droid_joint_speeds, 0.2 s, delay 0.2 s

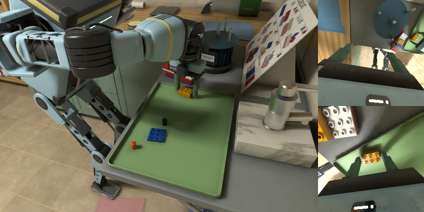R joints 129 15 -102 87 100 -82 -10, 527 -37 27, -1 0 -100, 98 -19 -1, 60. L joints 159 47 -99 88 -63 111 -135, 483 294 301, 0 0 -100, 0 -100 0, 110. Torso joints 377. Camera 717 -649 475, -34 69 -63, 91 40 -5

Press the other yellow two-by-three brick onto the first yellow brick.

[0.00, 0.00, 0.00, 0.00, 0.00, 0.00, 0.00, 0.82, 0.00, 0.00, 0.00, 0.00, 0.00, 0.00, 0.00, 0.00, 0.000]
